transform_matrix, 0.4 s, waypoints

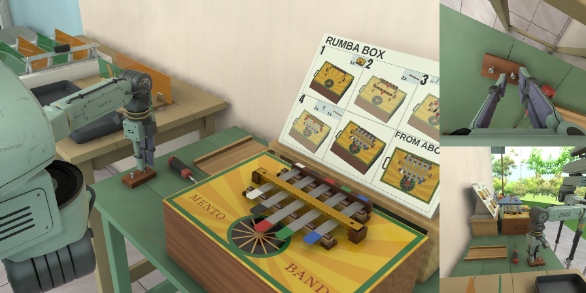R 659 469 52, 1 0 -100, 93 38 0, 22. Base. Camera 105 -510 737, 57 66 -50, 75 -66 0
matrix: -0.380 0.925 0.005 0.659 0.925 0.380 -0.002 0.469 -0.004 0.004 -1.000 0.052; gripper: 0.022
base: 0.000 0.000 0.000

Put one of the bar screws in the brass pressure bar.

matrix: -0.381 0.925 0.006 0.658 0.925 0.381 -0.001 0.470 -0.003 0.005 -1.000 0.046; gripper: 0.016
